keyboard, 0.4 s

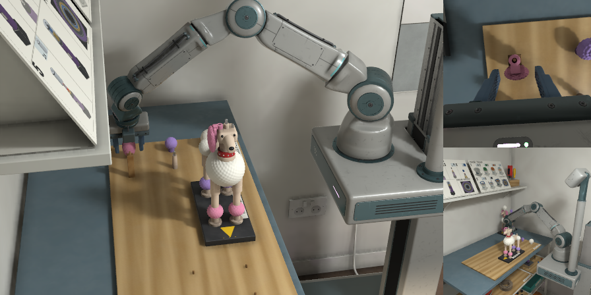R -253 978 1581, -6 93 37, 98 -1 19, 55. Camera 1037, 0 53 85, 100 0 0

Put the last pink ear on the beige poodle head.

> x40
